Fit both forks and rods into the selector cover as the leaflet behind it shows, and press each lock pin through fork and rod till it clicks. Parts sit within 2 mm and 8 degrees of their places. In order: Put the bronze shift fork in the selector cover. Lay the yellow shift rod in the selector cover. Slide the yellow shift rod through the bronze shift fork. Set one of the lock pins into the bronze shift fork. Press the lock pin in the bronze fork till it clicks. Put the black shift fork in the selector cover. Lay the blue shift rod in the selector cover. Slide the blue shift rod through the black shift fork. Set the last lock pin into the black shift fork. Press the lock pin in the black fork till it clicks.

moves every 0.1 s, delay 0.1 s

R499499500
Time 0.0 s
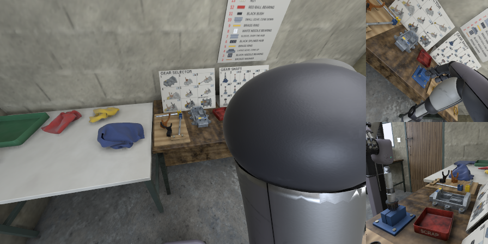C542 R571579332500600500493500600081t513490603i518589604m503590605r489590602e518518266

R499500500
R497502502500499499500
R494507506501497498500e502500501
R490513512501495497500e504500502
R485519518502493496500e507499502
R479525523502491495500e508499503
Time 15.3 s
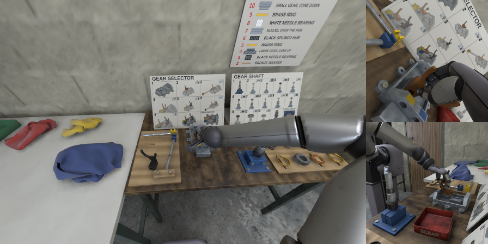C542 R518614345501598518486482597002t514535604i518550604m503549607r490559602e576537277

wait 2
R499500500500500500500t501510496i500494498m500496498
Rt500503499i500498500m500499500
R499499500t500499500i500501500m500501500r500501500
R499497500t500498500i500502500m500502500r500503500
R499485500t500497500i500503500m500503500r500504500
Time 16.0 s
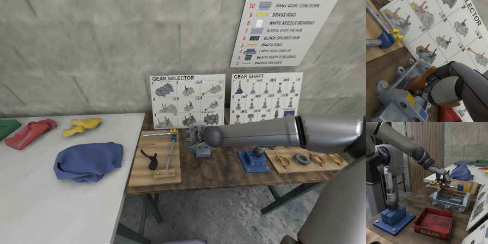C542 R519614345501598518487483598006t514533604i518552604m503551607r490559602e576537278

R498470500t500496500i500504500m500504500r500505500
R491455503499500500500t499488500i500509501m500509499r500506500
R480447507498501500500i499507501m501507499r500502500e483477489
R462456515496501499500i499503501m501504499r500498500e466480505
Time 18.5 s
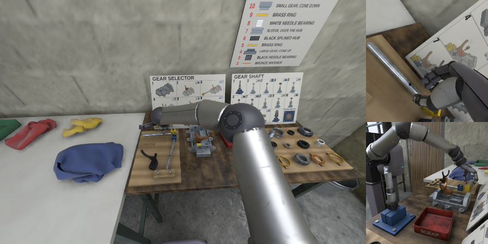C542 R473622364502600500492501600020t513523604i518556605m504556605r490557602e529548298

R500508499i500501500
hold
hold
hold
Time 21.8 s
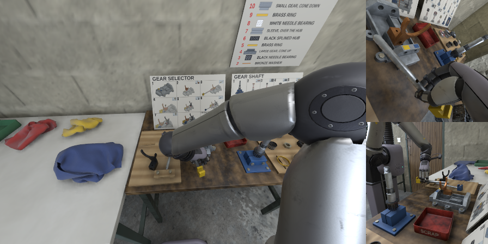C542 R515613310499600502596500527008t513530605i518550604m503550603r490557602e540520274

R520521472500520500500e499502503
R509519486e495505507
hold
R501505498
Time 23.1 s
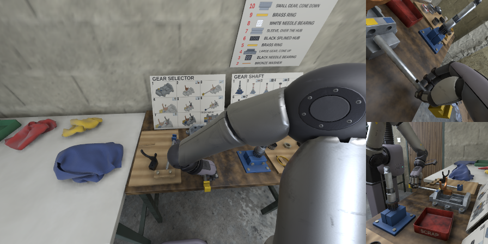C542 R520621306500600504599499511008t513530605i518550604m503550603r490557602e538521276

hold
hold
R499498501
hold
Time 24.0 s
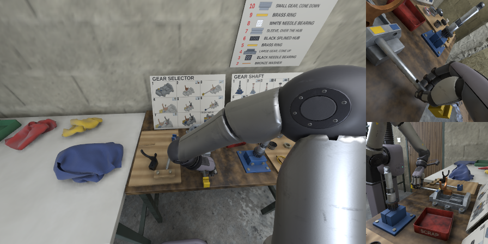C542 R520621310500600504599499512008t513530605i518550604m503550603r490557602e538522278

R498499521500500501500
R499498523500500502500
R498498531500500503500
R498498538500500504500
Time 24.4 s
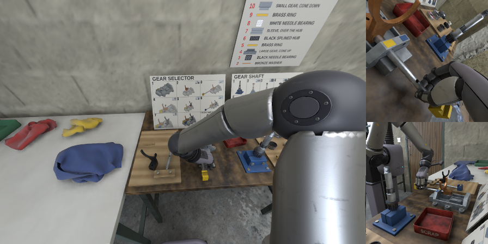C542 R519621317499600503599501512008t513530605i518550604m503550603r490557602e539525281

R497498545500500505500e506515516
R498499546500500506500
R499499535
hold
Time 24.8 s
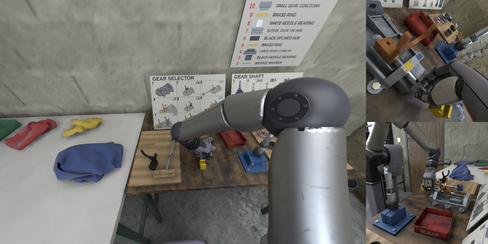C542 R518621330494600503599506512008t513530605i518550604m503550603r490557602e540529286

hold
hold
hold
hold
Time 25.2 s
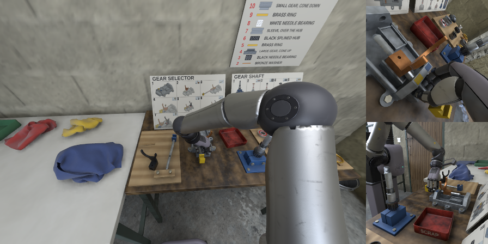C542 R518621334492600503599507512008t513530605i518550603m503550603r490557602e540530286

R500499499t500508498i500496499m500497499
Rt501500500i500500501m500499500
R500499497t500499500i500502500m500502500r500502500
R500499495500501499500t500498500i500503500m500503500r500503500
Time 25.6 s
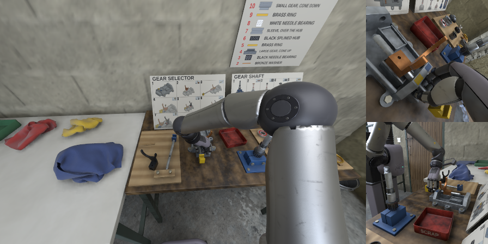C542 R519621334492600503599507512011t513528605i518551604m503550603r490557602e540530286

R500498490499501498500t500497500i500504500m500504500r500505500
R501498485499502497500t500489499i500509501m500509501r500508500
R501497479499502497500t499488499i500510501m500509502
R500496475499503496500t499491499i500507501r500502500
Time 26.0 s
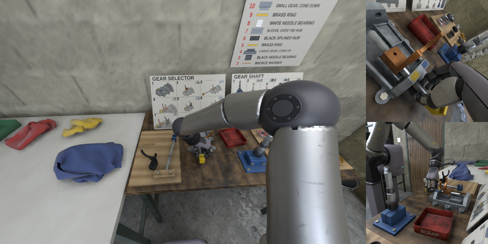C542 R519620330494600502599505510027t513520605i518559605m503558604r490565602e539528285

R500496471498503495500m500504501r500499500e497492492
R499496470498503495500t500499500r500498500e496493492
R500497477498502496500e498495494
Ri499500500
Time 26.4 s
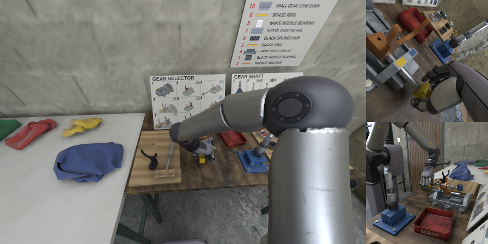C542 R519619322499600501600501507035t513516604i518562605m503562605r490564602e538526282

hold
hold
hold
R499500499500501499500t500505500i500496500m500496500r500495500
R498501498i500495500
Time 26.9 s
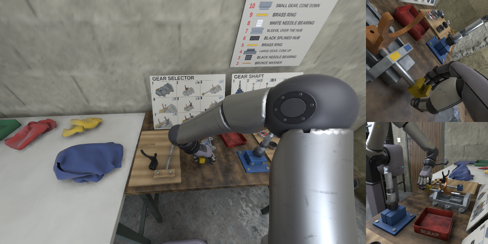C542 R519619320500600500600500507033t513516605i517562605m503562605r490563602e538526282

Rt500505500m500496500r500494500
Rt500504500i500495500m500496500r500494500
Rt500504500i500495500m500496500r500494500
R500499500t500504500i500495500m500496500r500494500
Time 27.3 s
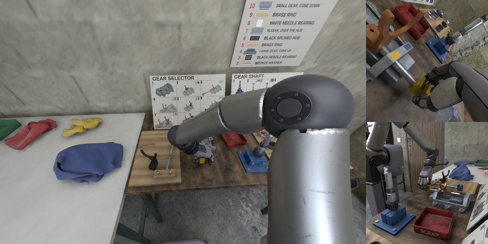C542 R519619320501600500600499506022t513522605i517556605m503556605r490555603e537526282

R499497504t500504500i500495500m500496500r500494500
R499496508t500499500i501500500m500496500r500494500
R499496512m500495500r500494500
R499497513t500506499i500496499m501500500r500498500
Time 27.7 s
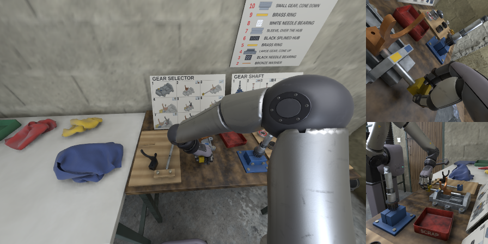C542 R519619322501600500600499506021t513521605i518555606m503553606r490548603e537526283

R499498513t501512497i499493498m501500499
R498499512
R499500511t501511497i500493498m500497498
R499500511t501511497i500492498
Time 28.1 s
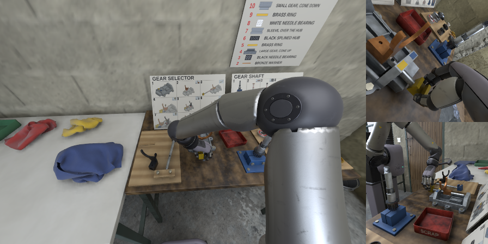C542 R519618326501600500600499506018t512524604i518554606m504555605r489548603e536527284

R499500513t501512497i500491498m500495499e501507508
R498501518t503514496i500490497m500495498e500509509
R498501521
R498501521t505515496
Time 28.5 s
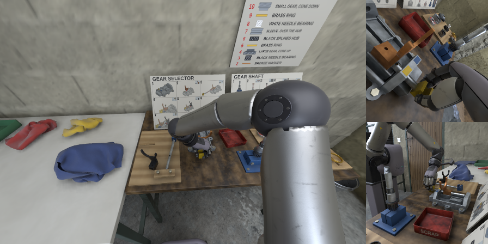C542 R519619330501600499600499506018t510524604i518554606m503554605r489548603e536530287

R498500517501500501500t506515496
Rt503515496
R499500504
R500500500500500500500
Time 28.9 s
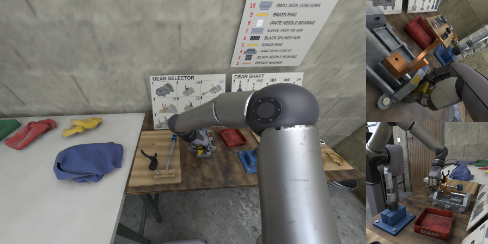C542 R518619334500600500600500506017t511525604i519553605m503555605r489548603e536531287

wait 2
R499501499t501511497i499493498m500496499
R499501498t500504499i500497499m500499500
R500501494t500499500i500500499m500501500r500501500
R500500489t500498500i500501500m500502500r500503500
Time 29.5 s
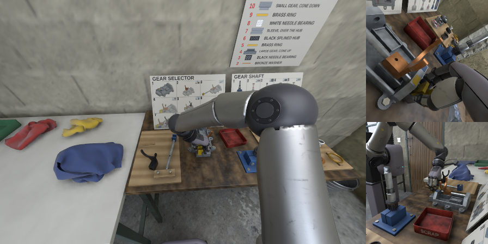C542 R518619333501600500600499506019t511523604i519555605m503555605r489548603e536531287

R501500485t500497500i500503500m500503500r500504500
R501498483t500496500i500504500m500505500r500505500
R504498483t501495500i500506500r500509500
R506499485i499504500r500509500
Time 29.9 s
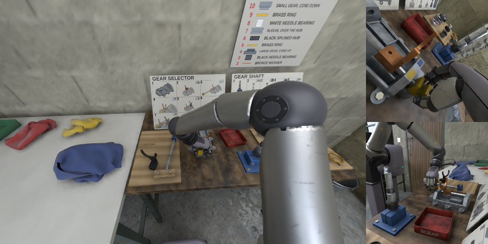C542 R519619329500600500600500506028t511519605i519559605m503560605r489554603e537529285

R511499490t501498500r500508500
R515499496e513497497
R514499503
R510499508
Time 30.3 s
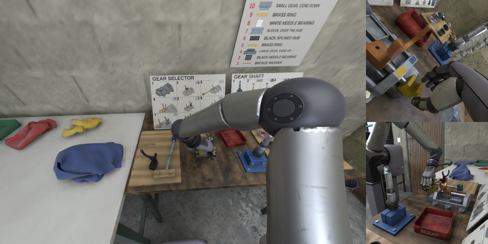C542 R523619327500600500600500506031t512517605i518561605m503561605r489562603e540527284

R505500510
R501500511500499500500
hold
hold
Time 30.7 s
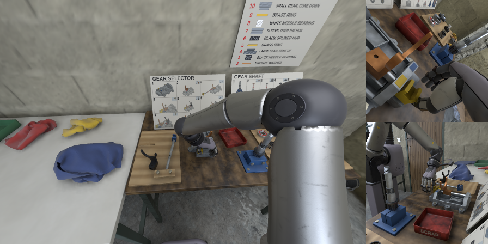C542 R524619330500600500600500506031t512517605i518561605m503561605r489562603e540529285

R500499502500500500500t501500500
Rt502501500
Rt503501500
hold
R499500500t503502500i500499500r500498499
R499500498t502506499i500497499m501498499
R499498495500500500500t502511498i500494499m501497499
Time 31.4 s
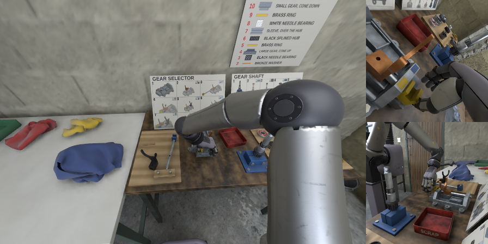C542 R524619330500600500600500506030t511518604i518560605m503561605r489561602e540529285

R496487493500496500500t503515497i500493499m500496499
R492476492500490500500t501498501i500501501m500500501
R481471488500477500500i500504501e507482479
R471473483500465500500e507481477
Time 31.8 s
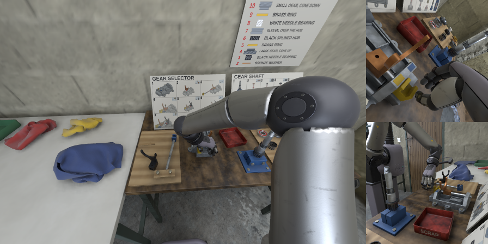C542 R522614328500600500599500515022t513524604i518558605m503559605r489560602e541525281

R463481479500455500500m500501500e507483477
R460487478500450500500t500498500e507485479
R458493477500448500500e507488482
R458496478500448500500e509491485
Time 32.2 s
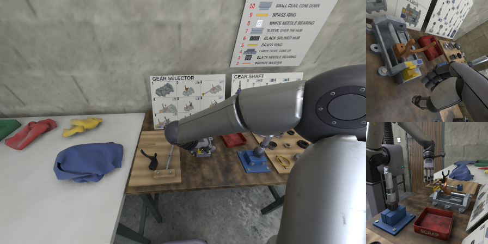C542 R511609322500600500580500560028t512519605i518560605m503559605r489560602e543520275

R458498477500447500500e510494489
R458499477500447500500e511497492
R458500477500447500500e512499495
R458502477500448500500e512501499
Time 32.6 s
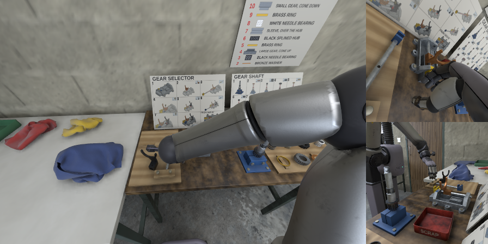C542 R498609316501600500536500593028t512519605i518560605m503560605r489560602e546519272

R459506478500450500500e510504504
R462509480500454501500
R473508485500466501500
hold
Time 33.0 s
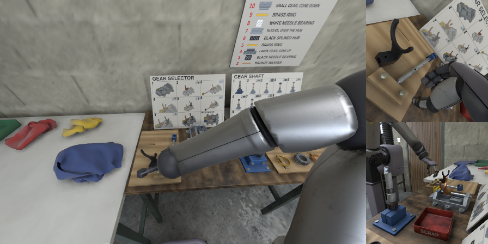C542 R487611309500600500487500599028t512519605i518560605m503560605r489560602e548520273

hold
hold
hold
R499500500
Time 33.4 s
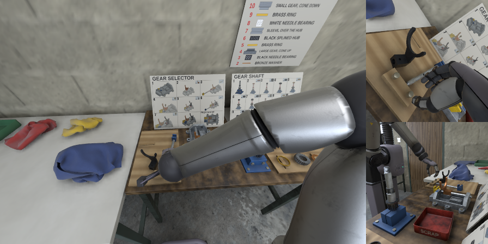C542 R485611308500600500479500598028t512519605i518560605m503560605r489560602e548520274

hold
hold
hold
R499500501
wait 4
R500512499t500502500i500499500m500499500r500496500
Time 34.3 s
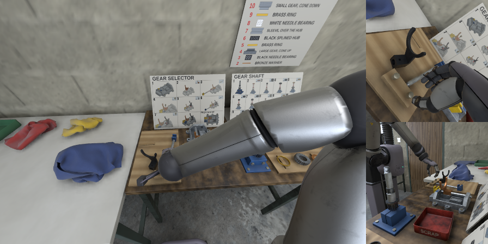C542 R485611309500600500480500598028t512519605i518560605m503560605r489560602e548520274

R500524498t501507499i500496499m500498499
R500530498499500499500t500502500i500499500m500499500
R500527498t500505499i500497500m500498500
R500517499t500501500m500498500
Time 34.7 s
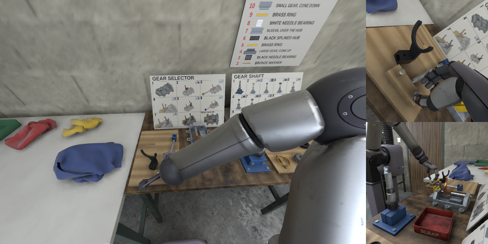C542 R485619308500600500480500598023t513523604i518558605m503558605r489556602e544523278

Rt500502500i500499500m500499500
Rt500506499i500497499m500499500
Rt500499500i500499500
Rt500503499i500496499m500498499
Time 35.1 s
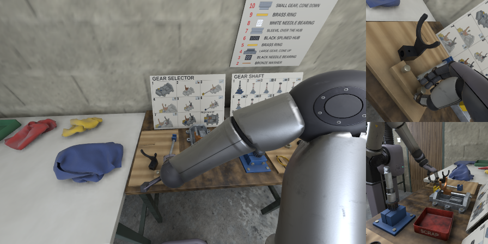C542 R485621308501600499480501598017t513526604i518555605m504556605r489556602e543523279

Rt500499500i500501500m499500500
Rt500502501i500498500m500498500
Rt500504500i500496499m500496498
hold
Rt500506499i500496499m500496498
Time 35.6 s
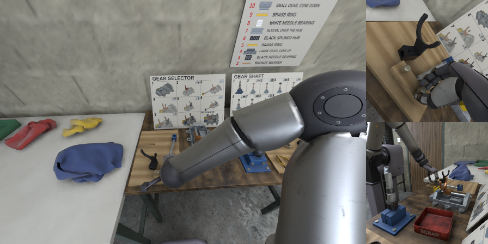C542 R485621308501600499480501598011t513529604i518551604m503553603r489556602e543524279

Rt501506499i500496499m500496498
Rt500506499i500496499m500496498
Rt500507498m500496498
Rt500508498m500496498
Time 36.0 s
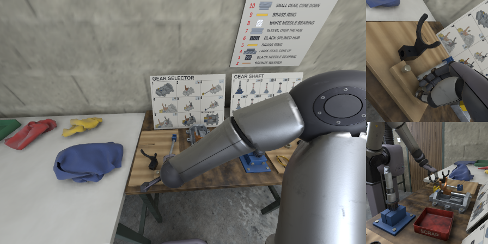C542 R485621308500600499480501598007t513531604i518549604m503550602r489556602e543524279

Rt499508498i500497499
hold
hold
hold
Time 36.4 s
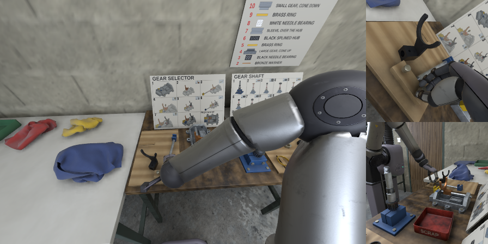C542 R485621308500600499480501598006t513531604i518549604m503550602r489556602e543523279

R499495501
R499491501
R499487500
R500483500
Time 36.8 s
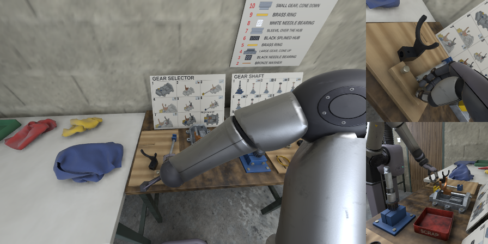C542 R485619308500600499480501598006t512531604i518548604m503550602r489556602e544523278

R500475500
R501466502500498500500
R504453506500494500500e535492478
R510443513500489500500e549499479
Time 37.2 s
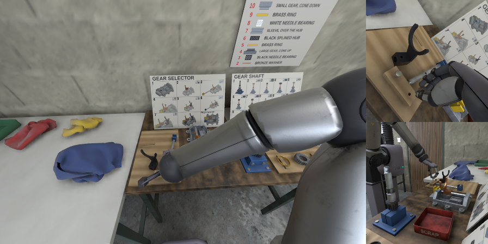C542 R486610309500600500478500598006t512531604i518548604m503550602r489556602e549520273

R519442525500479500500e565513487
R528449537500470500500e573530497
R536463548500461500500
R542478556500456500500
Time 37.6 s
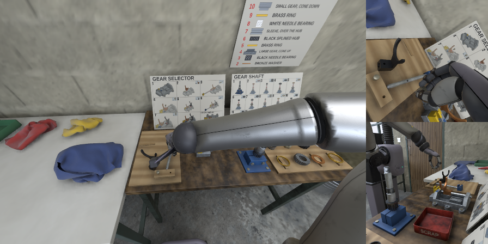C542 R492594318500600499454501589006t512531604i518548604m503550602r489556602e570526271

R545489560500453500500
R547496562501452500500
R547502562501451500500
R547508561502451500500
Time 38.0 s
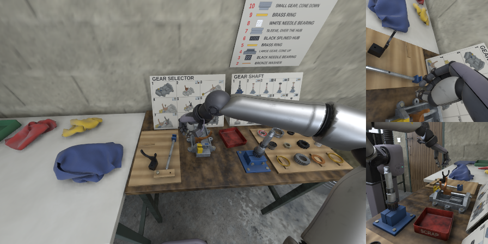C542 R506591337501600498417502556006t512531604i518548604m503550602r489556602e582545278

R538524550502458501500
R528541537502468501500
R516549521501481501500e496533519
R508547510
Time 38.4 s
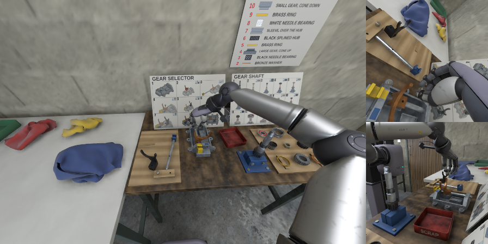C542 R516601350500600499402500522006t512531604i518548604m503550602r489556602e581556286

R503534503501496500500
R501520500
hold
hold
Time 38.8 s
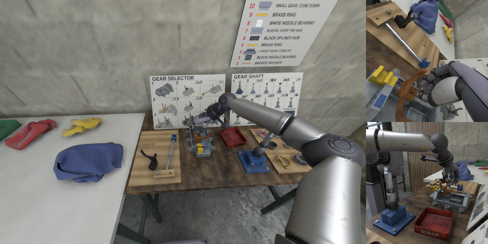C542 R517610351500600500402500518006t512531604i518548604m503550602r489556602e581561288

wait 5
R499498499
hold
hold
hold
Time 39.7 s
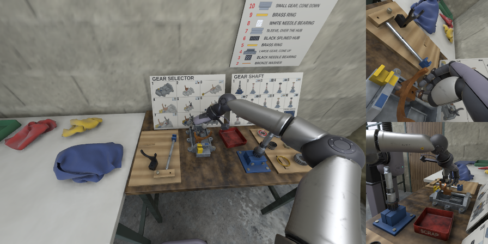C542 R517610351500600500402500518006t512531604i518548604m503550602r489556602e581561288

R499500498499500498500
R499501498499500497500
R499502498
R499503498
R499504498
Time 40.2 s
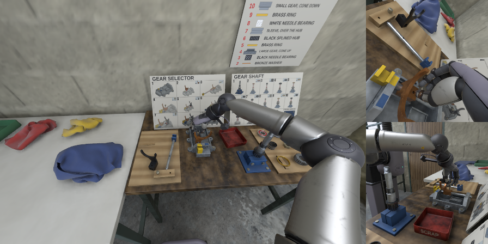C542 R517610351502600499402502518006t512531604i518548604m503550602r489556602e581560288

R499505499
R499504499
hold
hold
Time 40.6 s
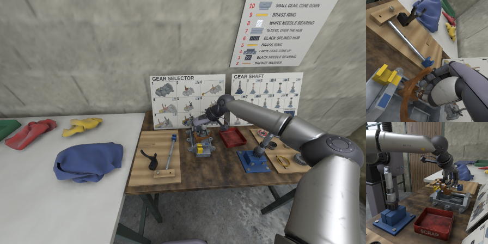C542 R517612350502600499402503518006t512531604i518548604m503550602r489556602e581561288

R499500499
hold
hold
R499501500
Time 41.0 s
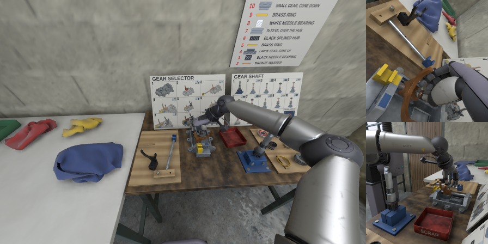C542 R517612350502600499402503518006t512531604i518548604m503550602r489556602e581561288

R499503500
R499505499
R499507499
hold
